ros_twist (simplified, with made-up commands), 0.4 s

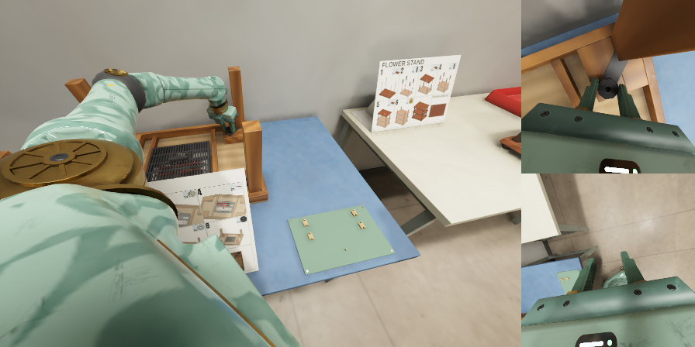R 551 -391 356, 20 -4 -98, -49 -87 -6, 45. L 509 646 74, 24 11 -96, 46 -89 1, 35. Base. Head 48 50. Camera 173 58 546, 43 48 -77, 74 -67 0

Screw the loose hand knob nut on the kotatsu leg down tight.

right_twist: {linear: {x: 0.000, y: 0.000, z: 0.000}, angular: {x: 0.00, y: 0.00, z: 0.00}}
right_gripper: {position: 0.045}
left_twist: {linear: {x: 0.001, y: 0.003, z: 0.000}, angular: {x: 0.02, y: 0.00, z: -2.24}}
left_gripper: {position: 0.025}
cmd_vel: {linear: {x: 0.000, y: 0.000}, angular: {z: 0.000}}
head: {pan: 0.00, tilt: 0.00}
